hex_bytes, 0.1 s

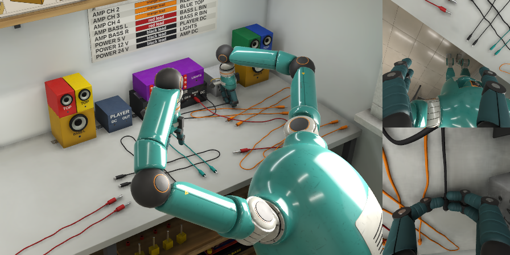R 180 1231 1996, 15 99 6, -35 0 94, 4, tips 0 -12 129, 12 8 129, -12 10 130. L -46 974 1306, 0 100 0, 44 0 90, 126, tips 0 75 145, 12 -74 147, -12 -74 147. Base. Camera 1231, 1 56 83, 100 -2 0

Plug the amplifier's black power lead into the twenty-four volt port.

8017FF808800800800FFF800800800800800800800800800800800800800800800000800800800800800800800800800800800800
